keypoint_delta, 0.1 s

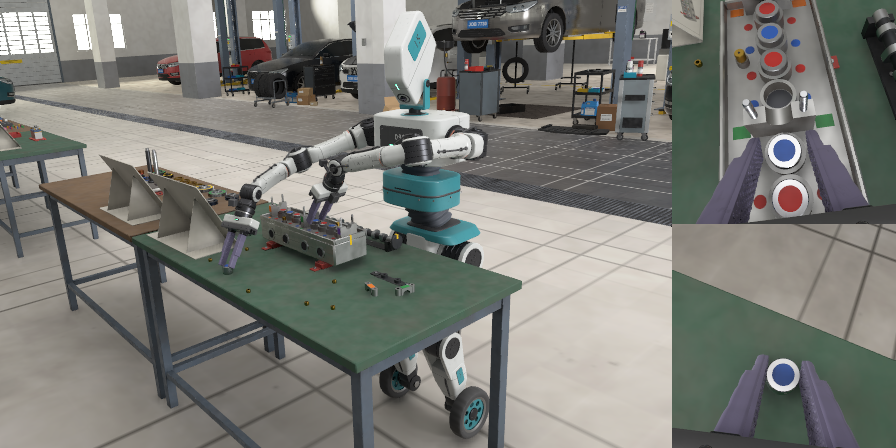R -407 727 1891, -33 82 -47, -83 0 56, 33. L -102 626 2040, -37 82 44, 77 0 64, 46. Base. Camera 763, -1 30 95, 100 5 0

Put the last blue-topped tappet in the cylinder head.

R501484501492501505508501494 L500485500 B500500500
